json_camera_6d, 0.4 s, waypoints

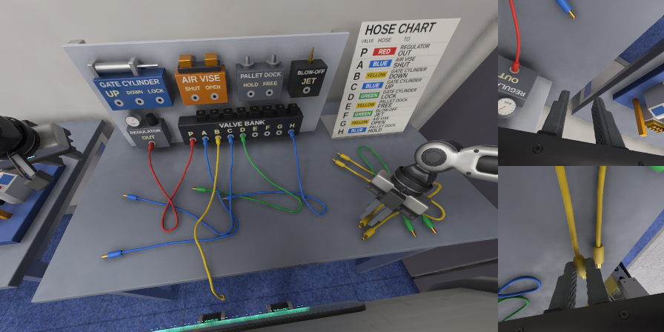R 316 136 491, -27 75 60, 63 61 -48, 13. L -427 -18 439, -22 19 96, -89 36 -28, 30. Base. Head -7 52. Camera 513, 0 -62 -79
{"right": {"position": [0.316, 0.136, 0.491], "rotation": [0.725, -0.253, 0.641, 0.634, 0.610, -0.476], "gripper": 0.013}, "left": {"position": [-0.427, -0.018, 0.439], "rotation": [0.393, 0.916, -0.085, -0.892, 0.356, -0.278], "gripper": 0.030}, "base": [0.000, 0.000, 0.000], "head": [-0.122, 0.907]}

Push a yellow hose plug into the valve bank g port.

{"right": {"position": [0.180, 0.095, 0.451], "rotation": [0.888, 0.037, 0.458, 0.275, 0.756, -0.594], "gripper": 0.000}, "left": {"position": [-0.427, -0.018, 0.439], "rotation": [0.393, 0.916, -0.086, -0.892, 0.357, -0.278], "gripper": 0.030}, "base": [0.000, 0.000, 0.000], "head": [-0.123, 0.904]}
